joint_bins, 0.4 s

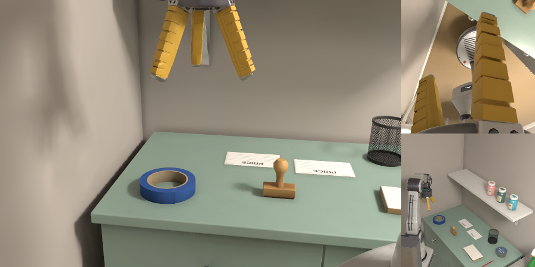R joints -5 15 99 66 5, 434 31 273, 0 0 -100, 0 -100 0, 101. Torso joints 539. Camera -46 380 401, 76 -55 -34, -59 -81 0

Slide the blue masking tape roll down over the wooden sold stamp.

135 159 123 89 116 153 128
